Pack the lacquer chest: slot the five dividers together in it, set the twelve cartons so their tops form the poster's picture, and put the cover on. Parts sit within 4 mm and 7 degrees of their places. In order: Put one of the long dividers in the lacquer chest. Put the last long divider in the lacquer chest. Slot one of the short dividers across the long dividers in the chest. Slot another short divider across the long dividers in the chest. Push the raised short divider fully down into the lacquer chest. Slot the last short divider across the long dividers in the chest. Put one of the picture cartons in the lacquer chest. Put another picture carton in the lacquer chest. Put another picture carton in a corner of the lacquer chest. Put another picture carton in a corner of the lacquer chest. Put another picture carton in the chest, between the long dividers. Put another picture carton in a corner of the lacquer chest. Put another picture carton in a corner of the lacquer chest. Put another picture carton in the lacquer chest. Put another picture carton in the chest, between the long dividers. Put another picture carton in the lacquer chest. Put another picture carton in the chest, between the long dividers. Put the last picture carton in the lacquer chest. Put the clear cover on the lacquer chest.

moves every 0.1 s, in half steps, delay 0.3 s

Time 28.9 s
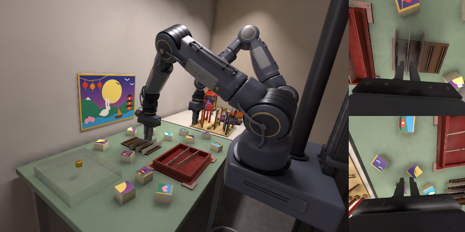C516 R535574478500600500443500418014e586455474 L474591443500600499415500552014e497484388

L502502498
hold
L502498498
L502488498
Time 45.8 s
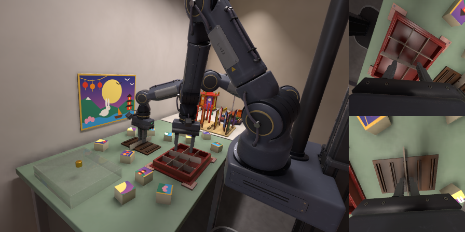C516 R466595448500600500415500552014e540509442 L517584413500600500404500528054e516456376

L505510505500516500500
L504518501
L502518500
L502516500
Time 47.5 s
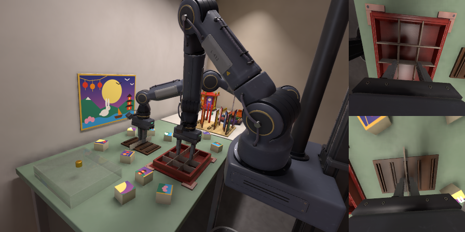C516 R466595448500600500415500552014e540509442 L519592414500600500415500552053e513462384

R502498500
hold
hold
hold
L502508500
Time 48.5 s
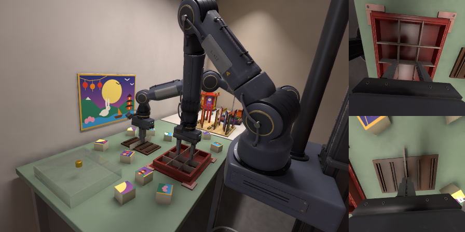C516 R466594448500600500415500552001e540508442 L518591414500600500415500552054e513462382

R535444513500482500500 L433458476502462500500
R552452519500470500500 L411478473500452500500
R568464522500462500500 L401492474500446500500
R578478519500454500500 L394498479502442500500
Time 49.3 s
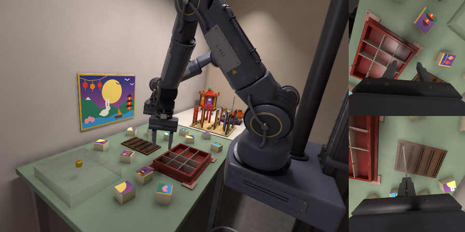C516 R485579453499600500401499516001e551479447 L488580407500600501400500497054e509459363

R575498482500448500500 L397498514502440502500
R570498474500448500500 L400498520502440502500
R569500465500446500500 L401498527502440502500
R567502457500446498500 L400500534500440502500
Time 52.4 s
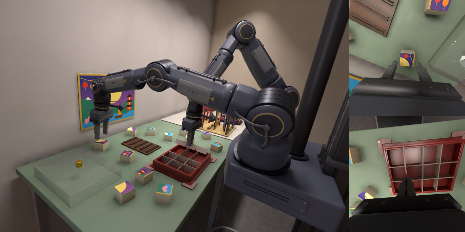C516 R525585426498600501448500415001e566460442 L421584430495600501484500401054e490506391

R502508500 L502512500
R504504499 L502512498
R504504499500500498500 L502512500
R504506501499500496500 L504510501
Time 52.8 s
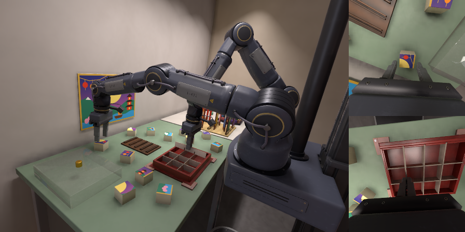C516 R524589426497600502448500415002e563462440 L421588430495600500484500401054e490510392

R502508502497500495500 L504510501
R502512500 L504510499
R502516500 L502508498
R502520500 L504506499
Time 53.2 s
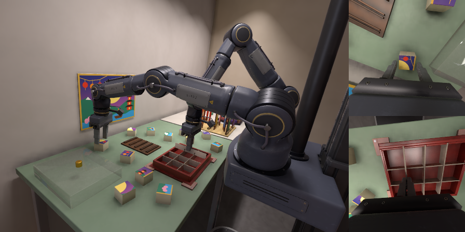C516 R525590426500600501448500415002e562464441 L421590430495600500484500401054e490511392

R502522500 L504504501
R502522500 L504502501
R502516500
R502508502 L502500498
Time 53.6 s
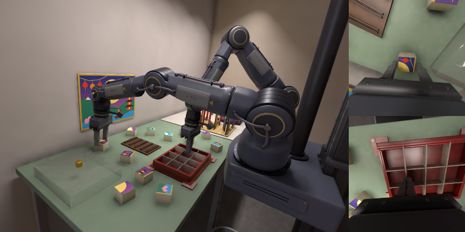C516 R525594426500600500448500415002e560466441 L421592430495600500484500401054e490513392

hold
hold
hold
R502504500500500500512 L504496501500500500497
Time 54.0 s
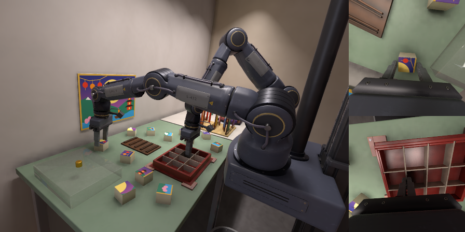C516 R524595426500600500448500415002e559468441 L421593430495600500484500401054e490513392

hold
hold
hold
L504496499500500502497
hold
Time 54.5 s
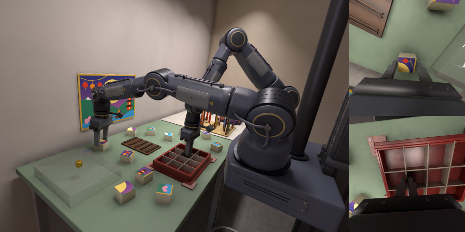C516 R524596426500600500448500415014e558468441 L421593430495600500484500401051e490513392

L504498501500500500497
hold
L502500500500500500497
hold
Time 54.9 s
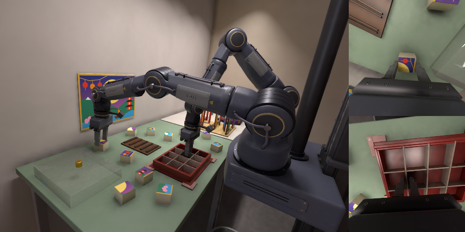C516 R524596426500600500448500415014e558468441 L421592430495600500484499401046e490512392

R502496500 L504496499
R502492500 L504488499
R502482500 L510470499500504500500
R502470502 L525448497500514500500
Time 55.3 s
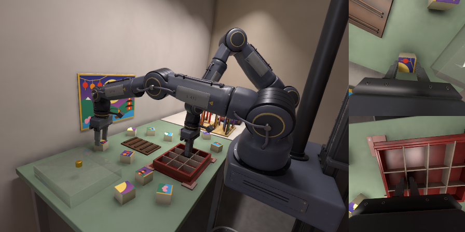C516 R524596426500600500448500415014e558468441 L421592430495600500484500401045e490513392

R501458506500498500540 L546432492500528500500
R496450516500496500500 L570430488500546500500
R488450531500492500500 L591442484500560500500e531380452
R477456545500488500500 L607460485500568500500
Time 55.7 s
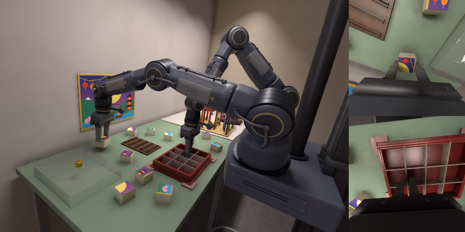C516 R524590427500600500448500414014e562464442 L425584430495600501474500404045e491499390

R470470558500484500500 L614480482500574498500
R464484570500482500500 L616492482498574498500
R463494576500480500500e495520562 L614498480498574498500
R463498576500478500500e494526560 L614500482498574498500
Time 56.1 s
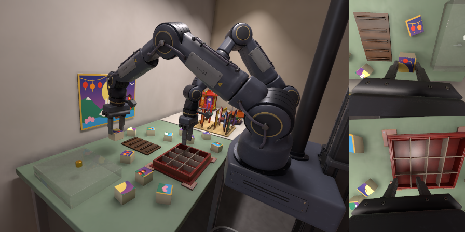C516 R520582435500600500455500410054e566461450 L445575426496600504433500426045e498476379

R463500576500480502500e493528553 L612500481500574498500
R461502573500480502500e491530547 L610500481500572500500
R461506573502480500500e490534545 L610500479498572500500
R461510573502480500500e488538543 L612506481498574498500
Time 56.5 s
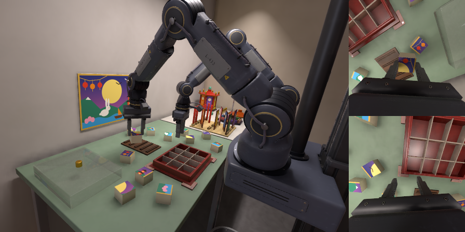C516 R512581451500600500469500405054e565466462 L468575422498600505404500472045e505465371

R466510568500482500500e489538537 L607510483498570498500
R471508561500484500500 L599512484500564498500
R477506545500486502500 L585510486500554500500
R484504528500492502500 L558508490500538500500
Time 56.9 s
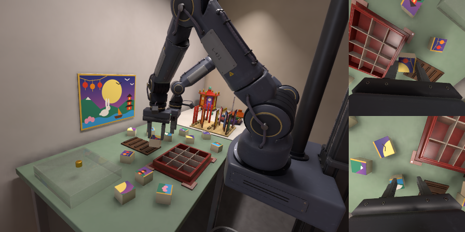C516 R503583466501600500483500401054e563473471 L491576418501600504403500524045e509460366

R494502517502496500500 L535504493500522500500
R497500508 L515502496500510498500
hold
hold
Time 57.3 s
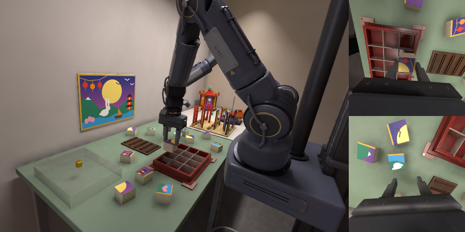C516 R500584473500600500490500401054e562477475 L504578416502600504414499551045e511458365

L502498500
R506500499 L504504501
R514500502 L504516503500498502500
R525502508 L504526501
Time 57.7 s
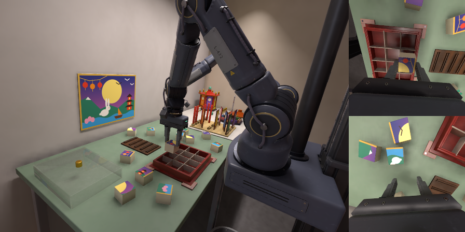C516 R500584474500600500490500400054e562477475 L504578415503600504415500552045e511458365

R542506514498504502500 L502524500
R556510518 L502518500
R564512521500504500500 L502516500
R558510518500504500500 L502518500
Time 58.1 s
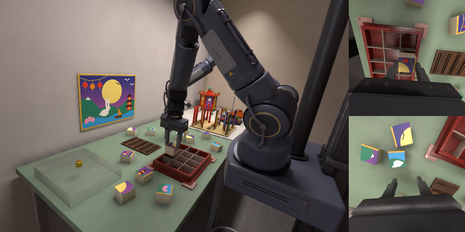C516 R504585475500600500489500401054e564475476 L504583416502600504414500552045e509460368

R541508512 L500522498
R523508507 L502526498
R512518502 L502524498
R504526501 L502520500
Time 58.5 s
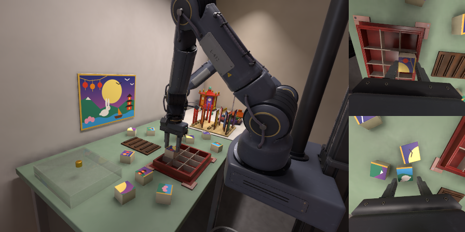C516 R515587479499600500487499401054e570472479 L505587416502600504414500552045e508462371

R502526498
R502516500
R502508498
hold
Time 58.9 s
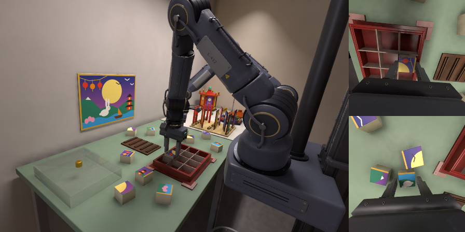C516 R517592479500600500487499401054e568474480 L505591416502600504414500552046e506465374

hold
hold
R502498500500500500497 L502500498500500500508
hold
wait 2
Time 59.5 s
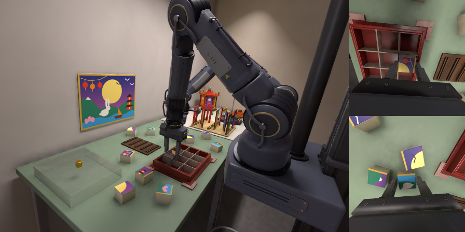C516 R517593479500600500487500401054e568474480 L505591416502600504414500552045e506465374

R500498500500500500497
hold
R502500498500500500497
hold
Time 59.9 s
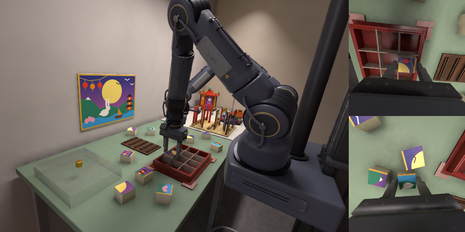C516 R517593479500600500487500401048e568474480 L505591416502600504414500552053e506465374

R502500498500500500497
hold
R502496500 L500498500
R502486500 L500492500
R502470498 L500482500
R503448496 L500468498
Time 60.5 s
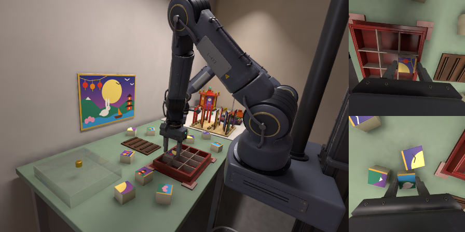C516 R517593479500600499487499401045e568474480 L505591416502600504414500552053e506465374

R504434488500502500500 L494460497500498500500
R504432468500506500500 L482460496500496500500
R508444443500508500500 L466468495500492500500
R514464415500512500500 L447480493500486502500
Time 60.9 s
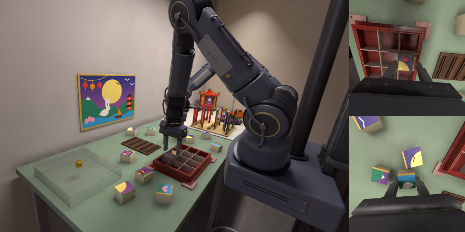C516 R517585479500600499486499401045e572469479 L504586416502600504414500552053e508462370

R516482399500516500500 L433492491498484502500
R518492389500518500500 L421498489498482502500
R518498387500518500500 L417500488498480502500
R518500387500516500500 L417502486498480502500
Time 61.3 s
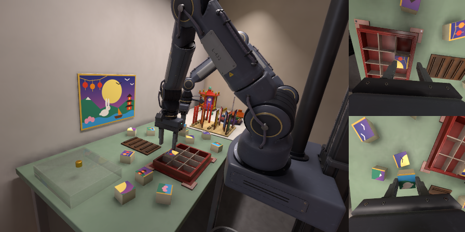C516 R519576465500600500479500402045e574461470 L495581415501600503411499545053e507462365

R520498388500516500500 L415504486498480502500
R518498385500516500500 L413508486498480502500
R518502387500518500500 L421508489498480502500
R519506390498518500500 L435508491498484502500
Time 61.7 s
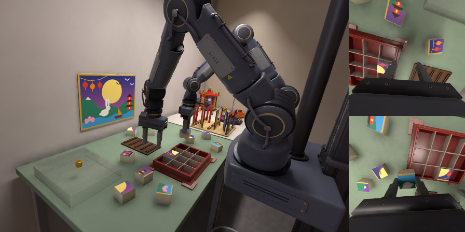C516 R521575442499600500467500406045e572458455 L478581412500600502405500533053e502466364

R519508392498516500500 L449506493498488502500
R518512398500514500500 L466502495500492502500
R514512415500514500500e488512444 L482500499500494500500
R510508441 L494500499500498500500
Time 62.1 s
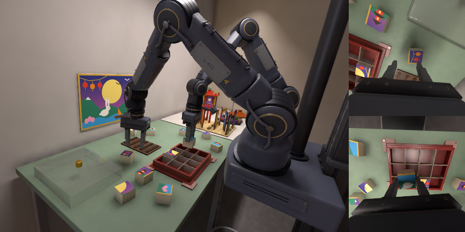C516 R525576419500600500455500410045e569457439 L462583410500600500402500520053e498472365

R506504469498506500500
R506502487
hold
hold
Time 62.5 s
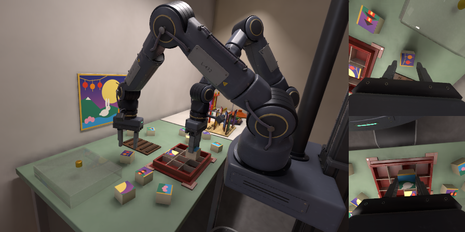C516 R527578403500600501449500414045e568459430 L458584409500600500401500517053e497474365

R502498500
R502502500 L502500500
R500514502 L502506500
R500524502 L502514500
R500524502 L502520500
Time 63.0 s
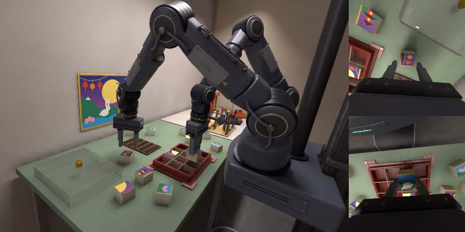C516 R527579402500600500448500415045e568459430 L458584410500600500401500517053e497474365

R502520502 L502520500
R502516500 L502520500
R504518501 L502518500
R504522501 L502516500
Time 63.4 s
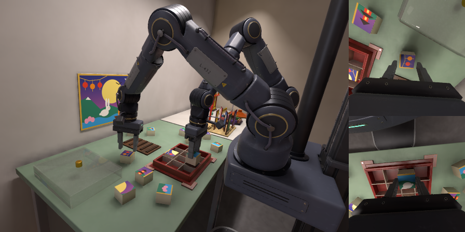C516 R527584402500600500448500415045e565462428 L458588410500600500401500517053e495476366

R504526501 L502514500
R502524500 L502510500
R502520500
L502500500
